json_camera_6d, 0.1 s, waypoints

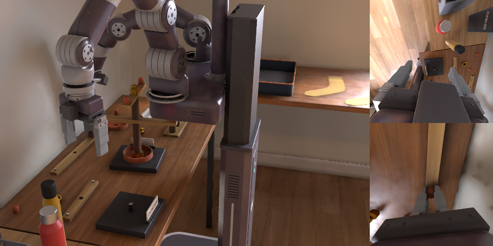R -391 43 1834, 0 90 45, -100 -1 3, 19. L -232 48 1029, 0 90 43, -82 -24 51, 94. Base. Camera 856, -1 -90 -43
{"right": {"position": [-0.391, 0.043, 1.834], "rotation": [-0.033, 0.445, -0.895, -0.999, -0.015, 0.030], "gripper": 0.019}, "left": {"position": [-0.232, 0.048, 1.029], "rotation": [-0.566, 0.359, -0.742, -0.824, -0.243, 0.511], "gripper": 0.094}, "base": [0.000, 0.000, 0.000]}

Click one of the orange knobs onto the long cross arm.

{"right": {"position": [-0.391, 0.043, 1.834], "rotation": [-0.033, 0.443, -0.896, -0.999, -0.006, 0.034], "gripper": 0.030}, "left": {"position": [-0.234, 0.048, 1.029], "rotation": [-0.566, 0.360, -0.742, -0.824, -0.241, 0.512], "gripper": 0.094}, "base": [0.000, 0.000, 0.000]}
